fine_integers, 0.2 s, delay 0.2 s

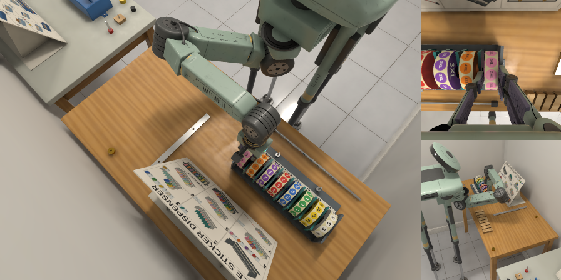R 524 155 109, 0 0 -100, 0 -100 0, 28. Base. Camera 768 251 904, -22 -26 -94, -70 72 -3
52367,15540,10874,-31391,-11,41,2761,0,0,0

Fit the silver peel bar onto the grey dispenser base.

52360,15554,11540,-31388,-7,69,3952,-7,8,0
